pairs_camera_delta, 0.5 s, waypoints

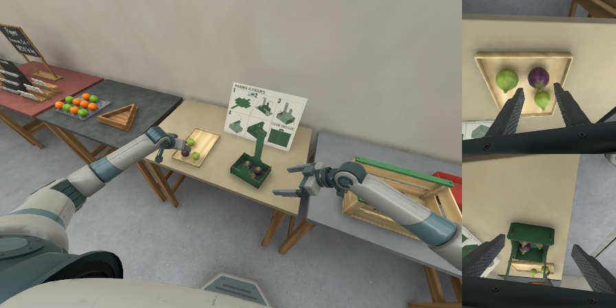R 226 115 744, -53 18 83, -60 61 -52, 128. L -256 -30 934, 12 13 98, -98 -16 14, 57. Base. Head 13 49. Camera 1555, 0 -65 -76

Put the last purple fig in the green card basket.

R: position x=+0 y=+0 z=+0 rotation rx=+0.1 ry=-0.1 rz=+0.1 grip=+1 | L: position x=+2 y=+15 z=+30 rotation rx=+0.2 ry=-0.1 rz=+0.0 | base forward=+0 left=+0 turn_left=+0.0
